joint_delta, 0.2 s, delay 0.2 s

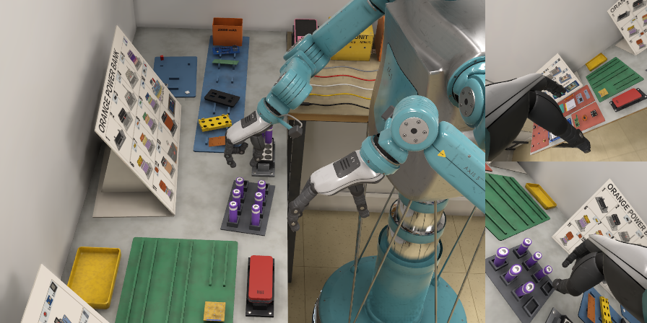R joints 47 9 -61 105 7 -101 66, 467 -12 928, 0 -1 -100, 100 -8 0, 18, tips 15 24 124, 15 69 126, 7 43 74. L joints 11 83 27 124 82 -89 31, 393 409 1179, 0 0 -100, -100 0 0, 96, tips 15 12 123, 21 -106 124, 4 -106 125. Torso joints 351. Base. Camera 664 1145 1997, -12 -73 -67, -99 16 1

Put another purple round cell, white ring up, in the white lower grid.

R504449495433463491543501t500499500i500500500m500500500 B500500500
